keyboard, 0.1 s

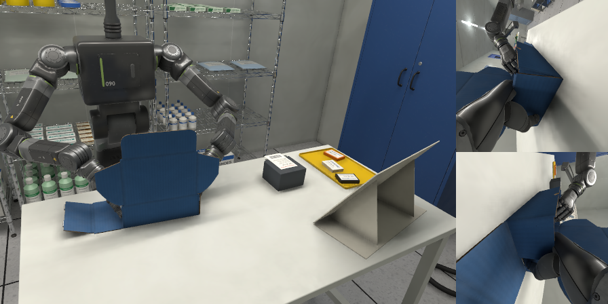R -279 635 816, 30 73 -61, 90 0 43, 0, tips 15 42 123, 20 54 126, 8 53 125, -12 51 121, -26 51 108. L -77 631 910, 6 77 -63, 95 15 27, 6, tips 13 -31 124, 21 -53 124, 4 -52 125, -13 -53 122, -28 -54 110. Base. Camera 658, 3 45 89, 100 -6 0

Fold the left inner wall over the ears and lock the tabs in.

L> x6
